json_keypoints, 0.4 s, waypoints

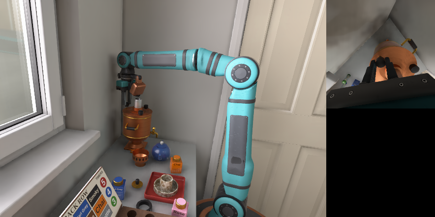R 666 91 259, 0 0 -100, -5 -100 0, 25. Camera -66 806 558, 54 -79 -30, -81 -58 8
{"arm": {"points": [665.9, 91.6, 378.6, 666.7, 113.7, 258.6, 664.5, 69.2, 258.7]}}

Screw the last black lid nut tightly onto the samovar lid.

{"arm": {"points": [667.5, 93.1, 374.6, 667.7, 102.6, 254.6, 666.7, 82.6, 254.7]}}
